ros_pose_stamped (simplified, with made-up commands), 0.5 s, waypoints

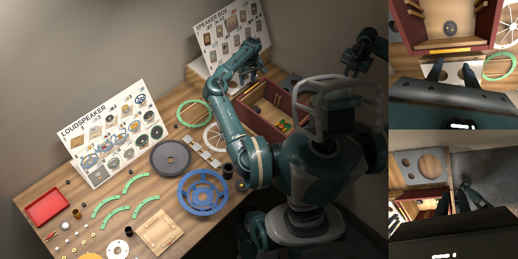R 407 -274 312, -1 -1 -100, -73 -69 1, 22. L 574 102 172, -1 -1 -100, -30 95 -1, 46. Base. Camera -573 504 1430, 58 -8 -81, -14 -99 0
right_pose: {position: {x: 0.4071, y: -0.2736, z: 0.3117}, orientation: {x: 0.918, y: -0.397, z: 0.000, w: 0.007}}
right_gripper: {position: 0.0217}
left_pose: {position: {x: 0.5740, y: 0.1016, z: 0.1722}, orientation: {x: 0.153, y: -0.988, z: 0.006, w: 0.003}}
left_gripper: {position: 0.0459}
base: {forward: 0.0000, left: 0.0000, turn_left: 0.000}

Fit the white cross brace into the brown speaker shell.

right_pose: {position: {x: 0.4071, y: -0.2735, z: 0.3119}, orientation: {x: 0.918, y: -0.396, z: 0.000, w: 0.007}}
left_pose: {position: {x: 0.6245, y: 0.1269, z: 0.1724}, orientation: {x: 0.301, y: -0.954, z: 0.002, w: 0.000}}
base: {forward: 0.0001, left: -0.0001, turn_left: 0.000}
